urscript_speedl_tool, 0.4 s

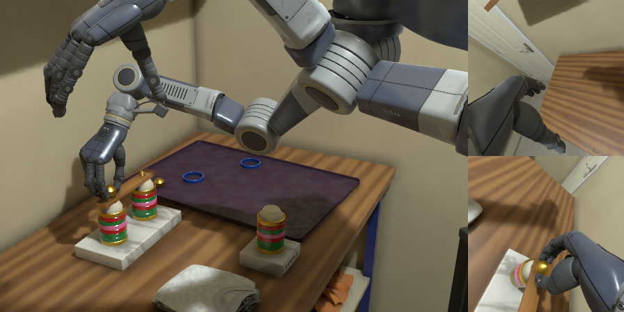R -271 564 1124, 0 100 0, -54 0 -84, 25, tips 16 26 124, 24 65 125, 6 66 125, -10 40 65, -21 39 58. L -149 213 669, 0 100 0, 95 0 30, 96, tips 15 12 123, 21 -106 124, 4 -106 125, -13 -107 122, -28 -104 102. Base. Camera 721, 0 40 92, 100 1 0

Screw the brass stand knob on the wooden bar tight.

speedl(in_tool([0.000, -0.002, 0.000, 0.00, -0.01, -0.08]), a=5) # right
rq_move(237) # right
set_thumb([0.001, 0.023, -0.005]) # right
set_index([-0.002, -0.008, -0.005]) # right
set_middle([0.000, -0.013, -0.004]) # right
set_ring([0.000, 0.001, -0.012]) # right
set_little([0.000, 0.002, -0.007]) # right
speedl(in_tool([0.000, 0.000, 0.000, 0.00, 0.00, 0.00]), a=5) # left
rq_move(0) # left
set_thumb([0.000, 0.000, 0.000]) # left
set_index([0.000, 0.000, 0.000]) # left
set_middle([0.000, 0.000, 0.000]) # left
set_ring([0.000, 0.000, 0.000]) # left
set_little([0.000, 0.000, 0.000]) # left
set_base([0.000, 0.000, 0.000])
